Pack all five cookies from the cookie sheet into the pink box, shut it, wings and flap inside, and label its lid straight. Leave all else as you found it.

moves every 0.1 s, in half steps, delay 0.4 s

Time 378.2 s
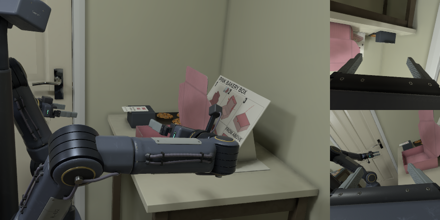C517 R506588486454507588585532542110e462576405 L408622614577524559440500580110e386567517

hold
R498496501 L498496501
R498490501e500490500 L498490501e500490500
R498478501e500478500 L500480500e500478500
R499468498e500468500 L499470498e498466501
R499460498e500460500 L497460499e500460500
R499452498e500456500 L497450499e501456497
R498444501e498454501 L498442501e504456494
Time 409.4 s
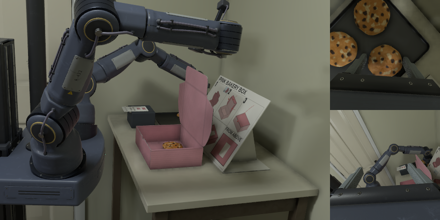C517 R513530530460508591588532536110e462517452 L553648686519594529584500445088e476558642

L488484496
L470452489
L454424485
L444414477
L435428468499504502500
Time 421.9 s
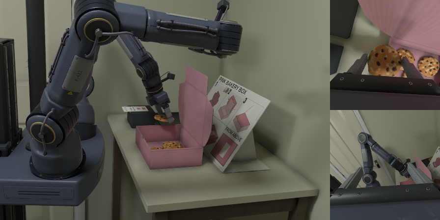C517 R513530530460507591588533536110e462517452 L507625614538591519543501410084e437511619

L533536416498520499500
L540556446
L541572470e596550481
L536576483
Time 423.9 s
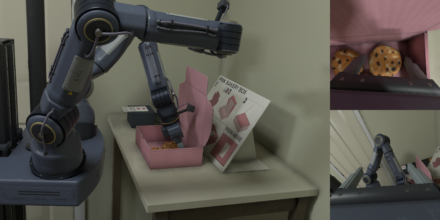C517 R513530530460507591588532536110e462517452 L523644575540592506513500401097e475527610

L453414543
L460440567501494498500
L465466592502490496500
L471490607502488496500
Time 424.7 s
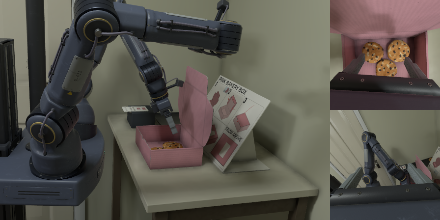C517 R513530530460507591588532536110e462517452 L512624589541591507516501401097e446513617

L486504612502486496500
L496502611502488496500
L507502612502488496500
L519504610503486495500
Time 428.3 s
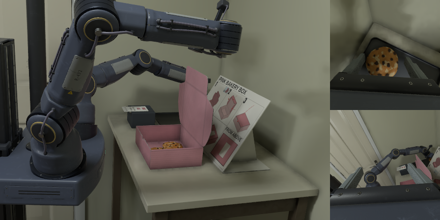C517 R513529530460508591588532536110e462517452 L561646712544583535562500421097e473574650

hold
hold
L496502500
hold
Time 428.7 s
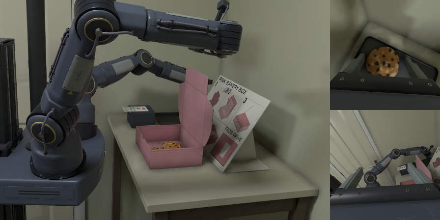C517 R513530530460508591588532536110e462517452 L563647710544583535561501421097e474574650

L496502500500500500497
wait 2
L496502500499500502497
hold
L496502498500500500497
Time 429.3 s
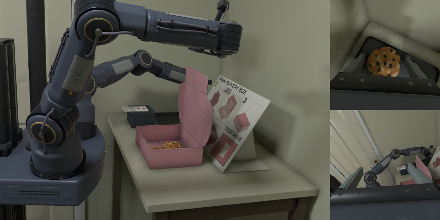C517 R513530530460507591588532536110e462517452 L563648710545583535561500421097e474574650

hold
L498502499500500500497
hold
L498502499499500502497
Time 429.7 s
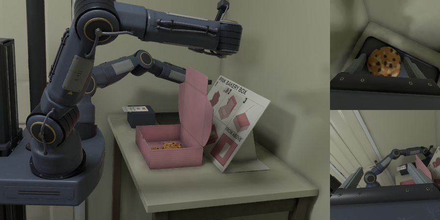C517 R513530530460508591588532536110e462517452 L563648710544583534561500421089e474574650

hold
L496502498500500500497
hold
hold
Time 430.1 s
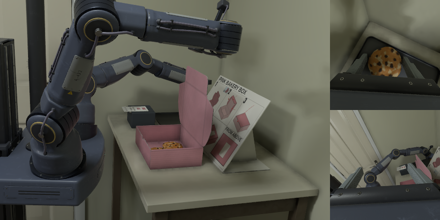C517 R513530530460508591588532536110e462517452 L563648710544583535561500421083e474574650

L495496497
L480466487
L461432475e456410506
L448408466e445388501
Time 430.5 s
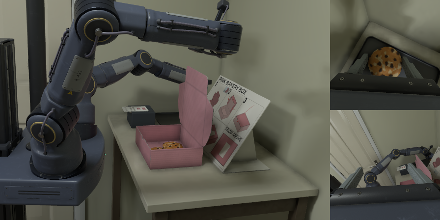C517 R513530530460508591588532536110e462517452 L563648710544583535561500421083e474574650

L442414456e444392491
L437432444499502502500e444398482
L428446431499506502500e439400475
L426462418499506502500e443408467
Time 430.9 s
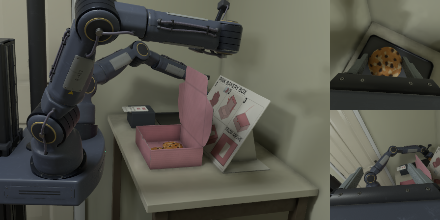C517 R513530530460508591588533536110e462517452 L558639707544583535561500421082e469565651

L423474410499508502500
L422478407499508502500
L424480408498508504500
L426480409498508504500
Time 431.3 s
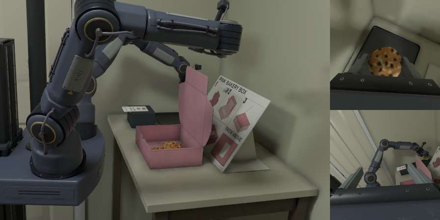C517 R513530530460508591588532536110e462517452 L544626695545583534560500420082e457542647

L426482409499508502500
L422480407499508502500
L426482409499508502500
L429484406499508502500
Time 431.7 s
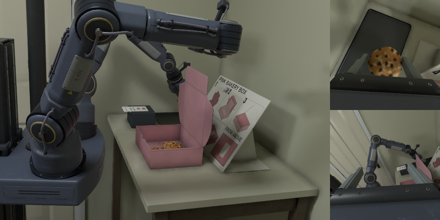C517 R513530530460507591587532536110e462517452 L529622676545584531555501417082e446526638

L436486403497508501500
L445490394496508503500
L457496389498508504500
L474502387499508502500
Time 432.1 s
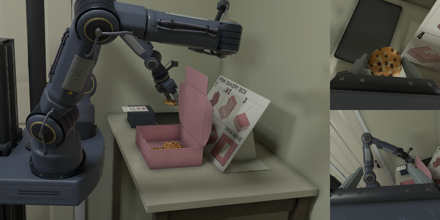C517 R513530530460507591587532536110e462517452 L514618658546584528551501414082e435514626

L489508383499508502500
L504514380499508502500
L513518385499508502500
L519524386499508502500e572516513
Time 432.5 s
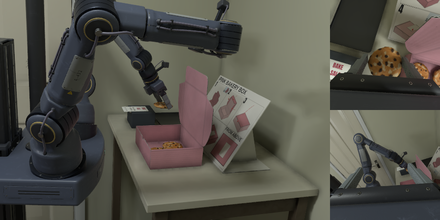C517 R513530530460507591588532536110e462517452 L504617636546585525546501411082e425509617

L523532397499508502500e590524514
L531550424497506501500
L537568456
L536584483
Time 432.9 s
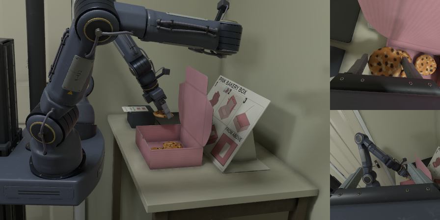C517 R513530530460507591588532536110e462517452 L505620612547586522541501409082e430509617

L532582499
L520566506
L506540505
L499518502
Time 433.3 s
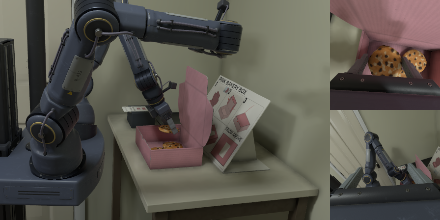C517 R513530530460507591588532536110e462517452 L513632598547586520538501407082e451516620

hold
L499500502
hold
hold
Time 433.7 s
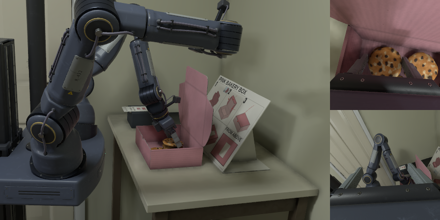C517 R513530530460507591588532536110e462517452 L516644599547586519538500407082e467527623

hold
hold
L497498501
hold
hold
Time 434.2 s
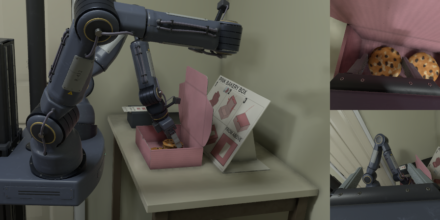C517 R513530530460507591588532536110e462517452 L516644599547586519538500407082e467527623

L497498501
hold
hold
R497498501500500500487 L498500499500500500514
hold
hold
L497498501
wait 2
R503510506499500497500 L490478497
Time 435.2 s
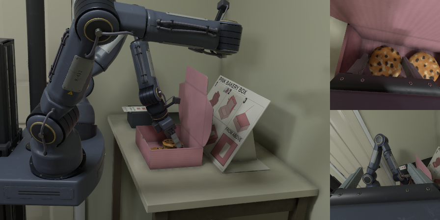C517 R513529530460507591588533536110e462517452 L516645599547586519538500407088e467527623

R514528516497502494500 L479442493
R525550529493502487500 L465412497
R536566539490504484500 L458406507
R544578546489504483500 L458424523493488505500
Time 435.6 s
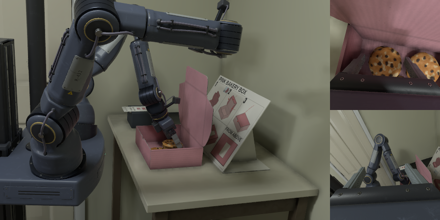C517 R513529530460507591588533536097e462517452 L516644599547586519538500407096e467527623

R545580548489506483500 L463454537481472510500
R547580548488506480500 L468478553474460516500
R547578547488506480500 L469494563471456516500
R548578546492504480500 L470498570471456516500
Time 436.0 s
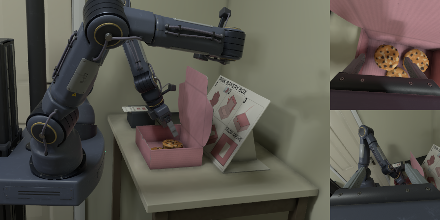C517 R518539535462514591590527533097e468519454 L510629599547586519538500407096e450515620

R548576546500504482500 L470500570471456516500
R550574542508502481500 L471498568471456516500
R550570542514500482500 L475498564471458516500
R540556532512500486500 L482494560471458516500
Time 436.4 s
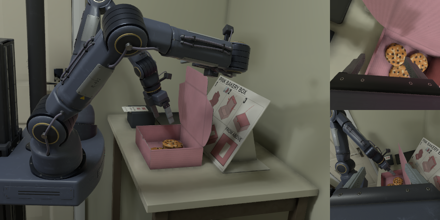C517 R528555545467526591594518529097e478524458 L503623609535593515559491420096e434511619

R519530515 L489492555471456516500
R502504501 L496488550469456515500
L504488545467458515500
L513486536465464511500
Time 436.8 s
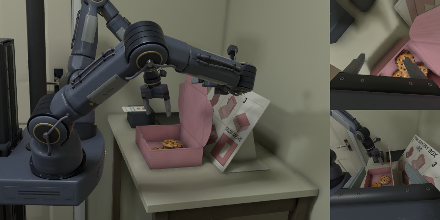C517 R538571555472526592596504528097e490533463 L498623624521598504582484445096e429511621

L517484527459470505500
L522482518454476501500
L526480516451476499500
L529478513451476499500
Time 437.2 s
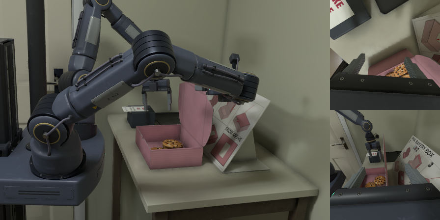C517 R541575557473525593596500528097e493537464 L497621634512598487596485476096e432513625

L533476511451476499500e519548553
L538474509451476499500
L543472509451476499500
L546468506451476499500
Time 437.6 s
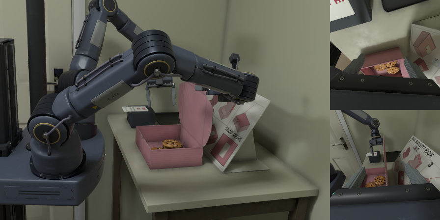C517 R541575557473525593596501528097e493536464 L502618639515590459599484501096e437519633

L546468506451476499500
L538474504462480500500
L518488500480490499500
L504494497
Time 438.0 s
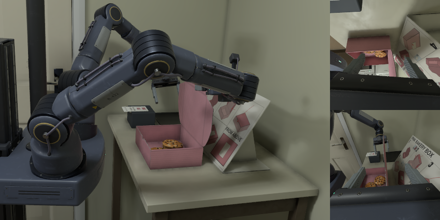C517 R541575557473525593596501528097e492536464 L510613642525570433597488523096e440529644

L497498496500500500500
hold
hold
hold
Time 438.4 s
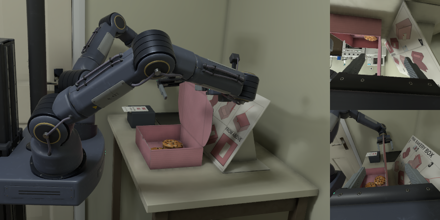C517 R541575557473525593596501528097e492536464 L517608644535551421593495537096e443537650

hold
R496498495 L498496495
hold
R497496496501500498500
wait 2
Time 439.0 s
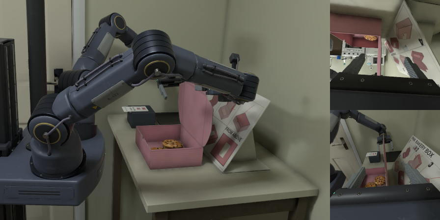C517 R541575557473525593596501528097e492536464 L517608643535551421593495537096e443537650

R491500525500500500460
R486500549502500501460
R482500556502500501460
R487498543500500500500
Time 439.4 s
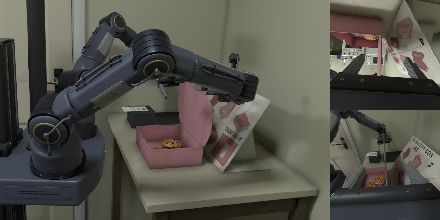C517 R541575557473525593596500528097e492536464 L517608643534551421593495537096e443537649

R490498527500500500460
R492498516501500498460
R493500505500500496460
R491498500503500490460
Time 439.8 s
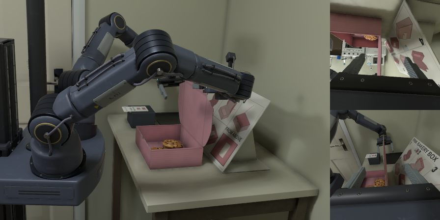C517 R539575565473524593596500528090e493536467 L517608643534551421593495537096e443537649

R481498492508500477460
R468500488512500461460
R456504484513500450500
R452506484515500447500
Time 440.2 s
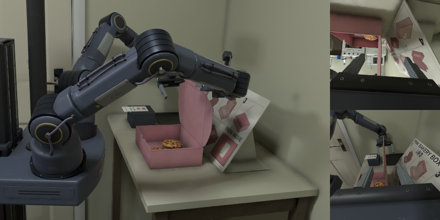C517 R537575569473524593596499528057e494536469 L517608643534551421593495537096e443537649

R454510485515500445460
R457512487515500445467
R459514488516500443500
R460514486516498443500e496526448
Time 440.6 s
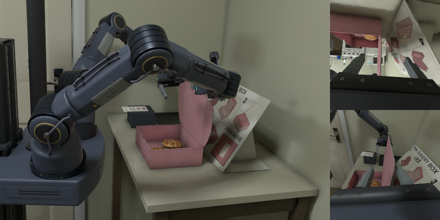C517 R532575568479523595593474527047e489533463 L517608643534551421593495537096e443537649

R465518489516498443500
R472518490516500443500
R477516492516500443500
R480516494516500443500
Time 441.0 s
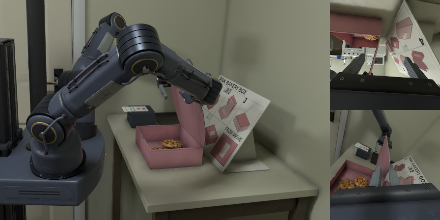C517 R523578565488519597575437521017e485533453 L517608643534551421593495537096e443537649

R487518495515500442500
R491518495516500443500
R495518497517498441500
R498516499516498443500
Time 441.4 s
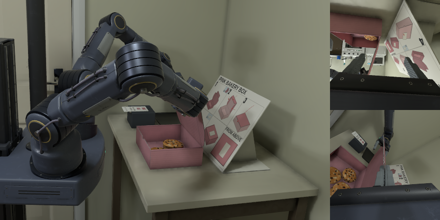C517 R518582563494511599544411513001e486542443 L517608643534551421593495537096e443537649

R501516498516500443500
R501516498515500445500
R501512498510500464500
hold
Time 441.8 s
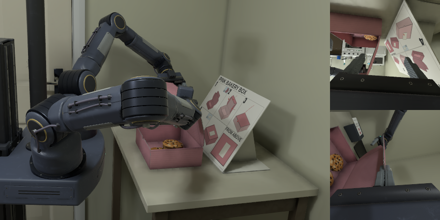C517 R516586563496501600506400502001e491558436 L517608643534551421593495537096e443537649

hold
hold
R504490500494500524540 L498500499500500500483
R512480502486500547540
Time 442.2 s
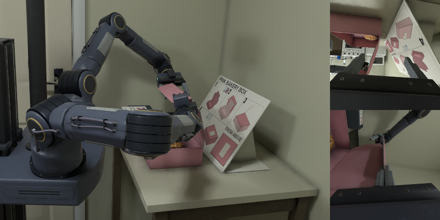C517 R516589563495493600471405491001e494573433 L517608643534551421593495537096e443537649

R519474503483500559540 L498498499
R520474504484500561540
R524474506484500560540
R528472508483500559540
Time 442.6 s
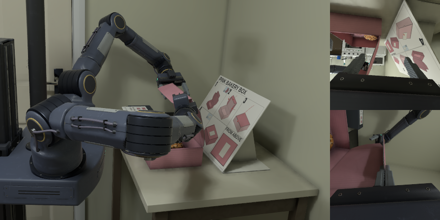C517 R517588563495494600475403493001e493572434 L517608643534551421593495537096e443537649

R530474507484500557534 L498498499
R529478501485500555500 L498498499501498498500
R533482477485500555500
R534484452485502555500
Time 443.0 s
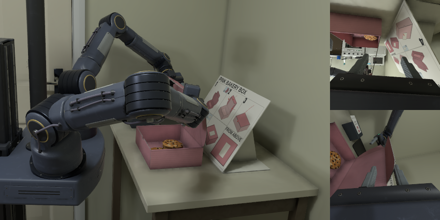C517 R522584564495504600518402505046e491552441 L517608643534551421593495537079e443537649

R537494447482506556500 L499498497
R536506458480508555500 L500498496
R535520473476512555500 L506500485
R533528484472514558500 L511500470
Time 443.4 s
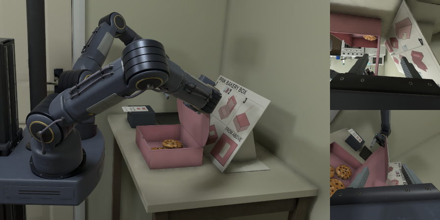C517 R528579564491514599554418516080e488539450 L517608643536551422592495538079e443537649

R530530491470516557500 L515500458
R527534492472516553500 L514500456
R522542498478514542500 L515498454
R518552505484510530500 L517498455
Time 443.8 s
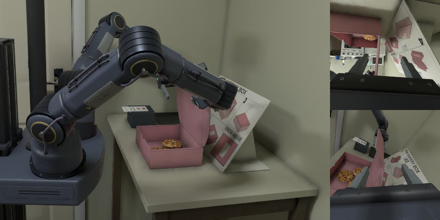C517 R536580555489525596582448523080e486533455 L518608642536551422592494538079e443536649

R511560513492504516500 L517498455
R507568517496502507500 L515500458
R503570520 L508498472
R501564519 L501498489
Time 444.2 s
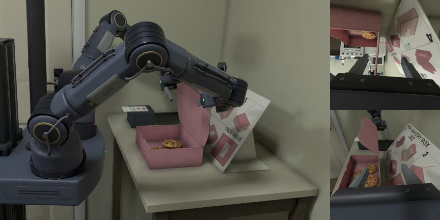C517 R542588554487539591597486520080e489533463 L522609634535551422592495538079e444535647

R500540513500500500500
R500514504
hold
hold
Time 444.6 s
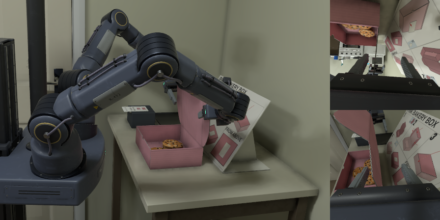C517 R544601558486542590598495518080e495539467 L525609626535551422592495538079e446533645

R499498511501500498500 L507498486
R497498523502502496500 L513496475499502497500
R484500521 L502498470
R471500512 L485498472
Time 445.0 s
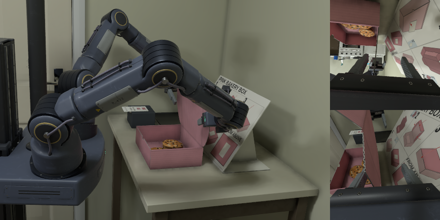C517 R545607560486542590598495518080e498542468 L525609626536551422592494538079e446533645

R465498506 L474498473
R463500505 L471498473
R459500513 L473500465
R457500518 L475502462
